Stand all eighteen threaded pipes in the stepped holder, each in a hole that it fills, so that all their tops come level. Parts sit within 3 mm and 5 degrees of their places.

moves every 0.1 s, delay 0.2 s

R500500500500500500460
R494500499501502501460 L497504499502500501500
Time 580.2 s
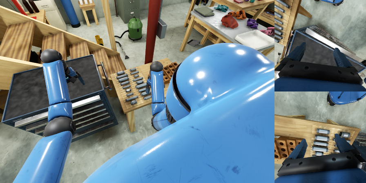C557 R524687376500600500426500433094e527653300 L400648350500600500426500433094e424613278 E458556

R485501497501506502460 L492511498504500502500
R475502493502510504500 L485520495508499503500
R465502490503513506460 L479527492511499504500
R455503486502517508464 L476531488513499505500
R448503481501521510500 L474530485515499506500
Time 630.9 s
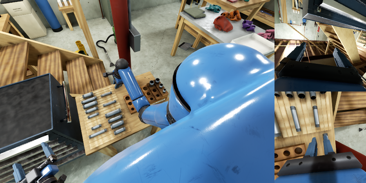C557 R458676377473596511456478587017e511650307 L387636260427505568432500426094e489637167 E458556

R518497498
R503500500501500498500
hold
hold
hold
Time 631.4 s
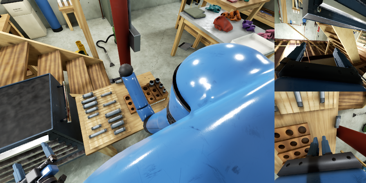C557 R475673375492595529453471583015e516653297 L387636260427505568432500426094e489637167 E458556

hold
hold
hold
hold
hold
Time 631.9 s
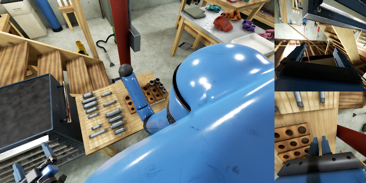C557 R475673375492595529453471583015e516653297 L387636260427505568432500426094e489637167 E458556

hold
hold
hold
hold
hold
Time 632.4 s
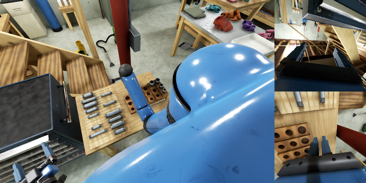C557 R475673375492595529453471583015e516653297 L387636260427505568432500426094e489637167 E458556

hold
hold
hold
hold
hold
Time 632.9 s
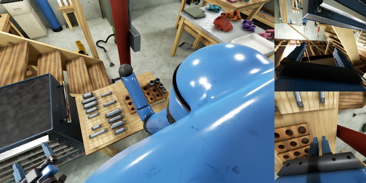C557 R475673375492595529453471583015e516653297 L387636260427505568432500426094e489637167 E458556

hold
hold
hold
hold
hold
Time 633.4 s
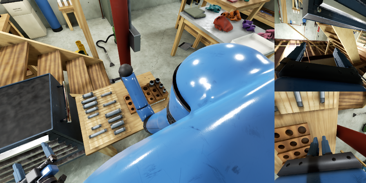C557 R475673375492595529453471583015e516653297 L387636260427505568432500426094e489637167 E458556

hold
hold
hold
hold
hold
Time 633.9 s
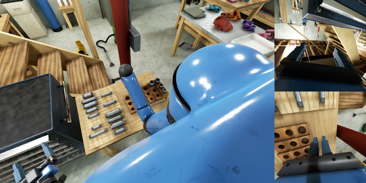C557 R475673375492595529453471583015e516653297 L387636260427505568432500426094e489637167 E458556

R500500500500500500540
R500500500500500500540
R500500500500500500540
R500499500500500500540
R500499500500500500528
hold
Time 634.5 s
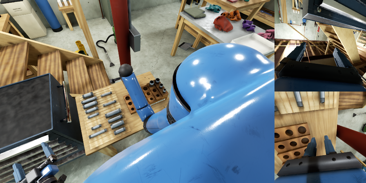C557 R475673375492595529453471583037e516653297 L387636260427505568432500426094e489637167 E458556

hold
hold
hold
B495501498
B486502495
B477503491
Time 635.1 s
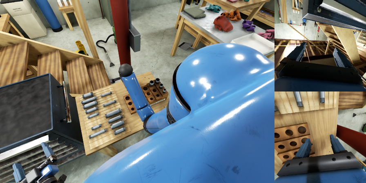C557 R475673375492595529453471583065e516653297 L387636260427505568432500426094e489637167 E458556

B469505488
B461507485
B454508482
B449508479
B444509478
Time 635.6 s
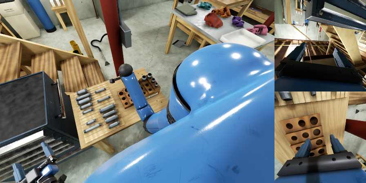C557 R475673375492595529453471583065e514653299 L387636260427505568432500426094e488637169 E458556

B439511476
B436512475
B434511474
R500499498 B433511473
B433512473
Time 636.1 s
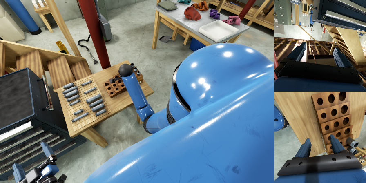C557 R475673375492595529453471583065e516653296 L387636260427505568432500426094e489637166 E458556

B435512474
B438510476
B442510477
B447509479
B453508481
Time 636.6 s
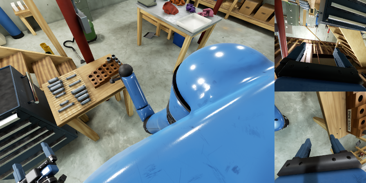C557 R475673375492595529453471583065e513653300 L387636260427505568432500426094e488637170 E458556

B460506484
B468505487
B476504491
B484503494
B493501497
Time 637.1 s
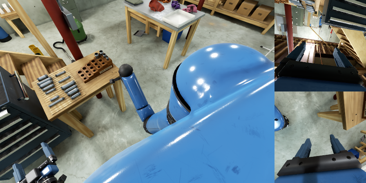C556 R475672375492595529453471583065e514653299 L387636261427505568432500426094e488637169 E458556

hold
hold
hold
hold
hold
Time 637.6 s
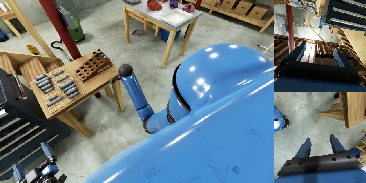C557 R475673375492595529453471583065e516653297 L387636260427505568432500426094e490637167 E458556

hold
hold
hold
hold
E514503
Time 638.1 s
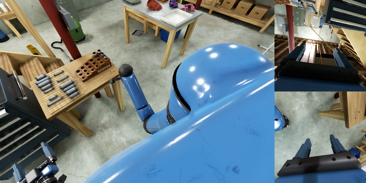C557 R475673375492595529453471583065e516653297 L387636260427505568432500426094e489637167 E458556

E541509
E574517
E602523
E616526
E613526
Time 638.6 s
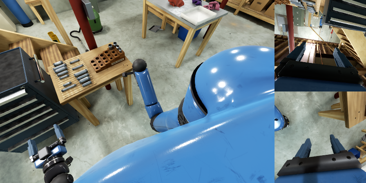C558 R496672377497595530465471589065e525653294 L392635276437505578422500437094e480637169 E467558

E592521
E559513
hold
hold
hold
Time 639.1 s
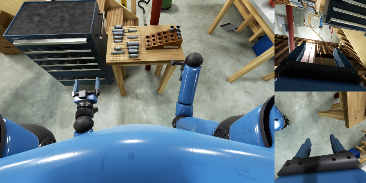C566 R573670356513595527518471594065e554651271 L432633327488505599401500488094e449634189 E499566

hold
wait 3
R500501500 L500501500
R500504500e500504500 L500504500e500504500
R500508500e500509500 L500508500e500509500
R500511500e500512500 L500511500e500512500
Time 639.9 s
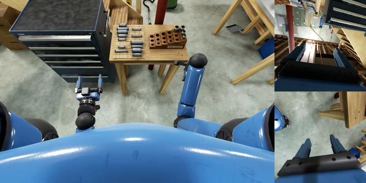C566 R576670355514595527520471593065e554650269 L434633328491505599400500491094e448634190 E500566

R500513500e500514500 L500513500e500514500
R500516500e500517500 L500516500e500517500
R500519500e500519500 L500519500e500519500
R500522500e500520499 L500522500e500520500
R500525500e500521498 L500525500e500520500
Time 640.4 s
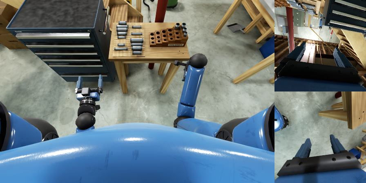C566 R576670355514595527520471593065e554650269 L434634328491505599400500491094e448634190 E500566

R500523500e500521498 L500523500e500520500
R500521500e500520499 L500521500e500520500
R500519500e500520500 L500520500e500520500
R500519500e500520500 L500519500e500520500
R500519500e500520500 L500519500e500520500
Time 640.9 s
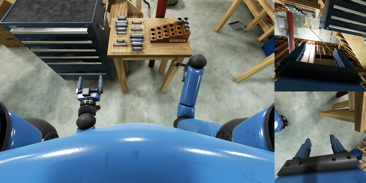C566 R576672355514595527520471593065e554651269 L434635328491505599400500491094e448634190 E500566

R500520500e500520500 L500520500e500520500
R500519500e500520500 L500519499e500520500
R500520500e500520500 L500519499e500520500
R500519500e500520500 L500519500e500520500
R500518500e500520500 L500519500e500520500
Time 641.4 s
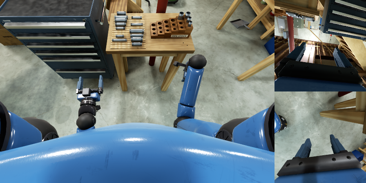C566 R576672355514595527520471593065e554651269 L434635328491505599400500491094e448634190 E500566

R500520500e500520500 L500520500e500520500
R500520500e500520500 L500520500e500520500
R500519499e500520500 L500519500e500520500
R500520500e500520500 L500520500e500520500
R500521500e500520500 L500521500e500520500
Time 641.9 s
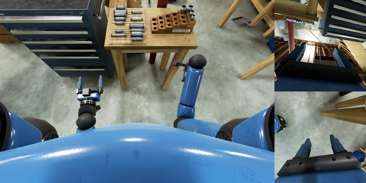C566 R576672355514595527520471594065e554651269 L434635328491505599400500491094e448634190 E500566

R500520500e500520500 L500520500e500520500
R500519500e500520500 L500519500e500520500
R500518500e500520500 L500518500e500520500
R500518500e500520501 L500518500e500520500
R500520500e500520500 L500521500e500520500
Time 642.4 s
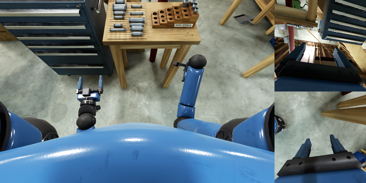C566 R576672355514595527520471593065e554651269 L434635328491505599400500491094e448634190 E500566

R500520500e500520500 L500521500e500520500
R500519500e500520500 L500519500e500520500
R500520500e500520500 L500519500e500520500
R500521500e500520499 L500521500e500520500
R500520499e500520500 L500520500e500520500
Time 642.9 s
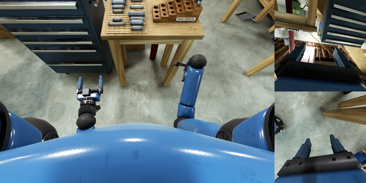C566 R576671355514595527520471593065e554651269 L434635328491505599400500491094e448634190 E500566

R500519500e500520500 L500519500e500520500
R500519500e500520500 L500519500e500520500
R500519500e500520500 L500519500e500520500
R500520500e500520500 L500520500e500520500
R500520500e500520500 L500520500e500520500
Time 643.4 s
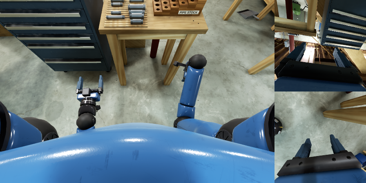C566 R576672355514595527520471593065e554651269 L434635328491505599400500491094e448634190 E500566

R500520500e500520500 L500520500e500520500
R500520500e500520500 L500520500e501520500
R500519500e500520500 L500519499e501520500
R500519500e500520500 L500519499e500520500
R500519500e500520500 L500519500e500520500
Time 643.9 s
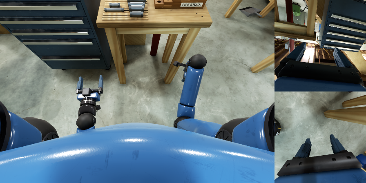C566 R576672355514595527520471593065e554651269 L434635328491505599400500491094e448634190 E500566

R500517500e500520501 L500517500e500520501
R500514500e501520503 L500514500e500521501
R500510500e500515502 L500511500e500515500
R500507500e500508500 L500507500e500508500
R500504500e500503499 L500504500e500503500
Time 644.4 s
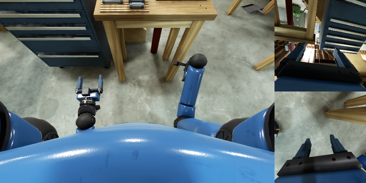C566 R576670355514595527520471593065e554650269 L434634328491505599400500491094e448634190 E500566

hold
hold
hold
B500499500
B501496500
B502491501
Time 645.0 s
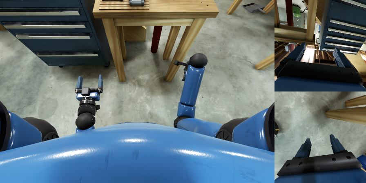C566 R576670355514595527520471593065e554650269 L434633328491505599400500491094e448634190 E500566

B503486501
B503481501
B504476501
B506471502
B507467502
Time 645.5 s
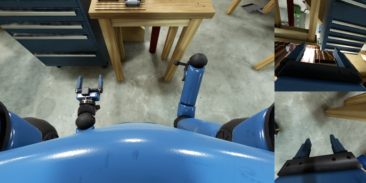C566 R576670355514595527520471593065e553650269 L434633328491505599400500491094e447634190 E500566

B507463502
B508458502
B509454503
B510451503
B511447503
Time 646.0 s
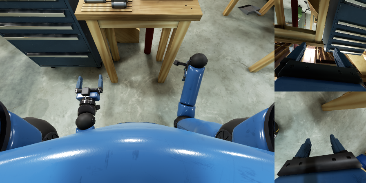C566 R576670355514595527520471593065e552650269 L434633328491505599400500491094e446634190 E500566

B511444503
B511441503
B512438503
B513436504
B513434504
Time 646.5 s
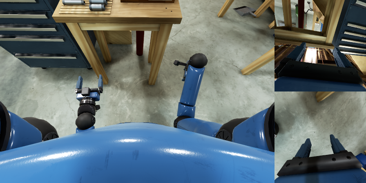C566 R576670355514595527520471593065e551650269 L434633328491505599400500491094e445634190 E500566

B514432504
B514430504
B514430504
B514429504
B514428504
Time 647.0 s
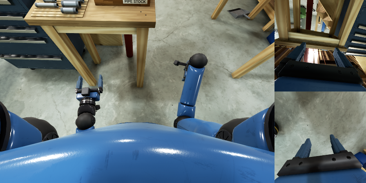C566 R576670355514595527520471593065e554650269 L434633328491505599400500491094e448634190 E500566

B514428504
B514429504
B514430504
B514431504
B514432504
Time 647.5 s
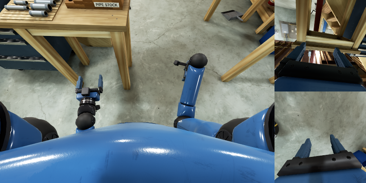C566 R576670355514595527520471593065e550650269 L434633328491505599400500491094e444634190 E500566

B513433504
B513436503
B512438503
B512441504
B511444504
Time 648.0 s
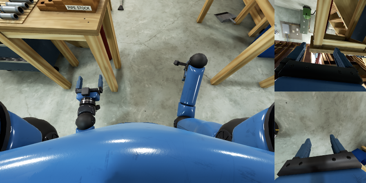C566 R576670355513595527520471593065e551650269 L434633328491505599400500491094e444634190 E500566

B511447503
B510450502
B509454502
B508458503
B507463503
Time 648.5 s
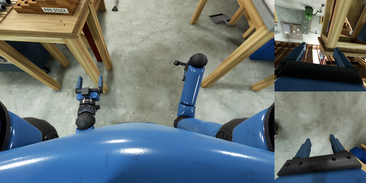C566 R576670355513595527520471593065e552650269 L434633328491505599400500491094e445634190 E500566

B506467502
B506471501
B505476501
B504481501
B503486501
